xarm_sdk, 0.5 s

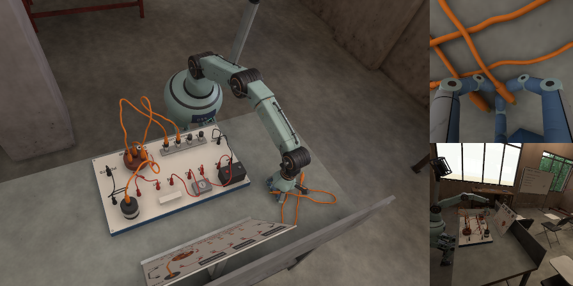R 646 44 -2, 1 0 -100, -1 -100 0, 17, tips 0 -18 131, 15 8 131, -14 7 130. Base. Camera 1004 -530 1047, -52 33 -79, 43 90 10
arm.set_servo_cartesian([646.2, 44.0, -2.4, 180.0, -0.3, -0.3])
arm.set_gripper_position(104)
arm.move_thumb(0.0, -17.5, 130.7)
arm.move_index(14.8, 8.1, 130.9)
arm.move_middle(-14.2, 6.8, 130.4)
base.move(0.0, 0.0, 0.0)

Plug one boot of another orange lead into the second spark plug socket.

arm.set_servo_cartesian([646.0, 44.0, 3.7, 180.0, -0.3, -0.3])
arm.set_gripper_position(13)
arm.move_thumb(0.0, -15.5, 129.8)
arm.move_index(9.8, 5.1, 127.9)
arm.move_middle(-10.3, 6.1, 128.6)
base.move(0.0, -0.2, 0.0)
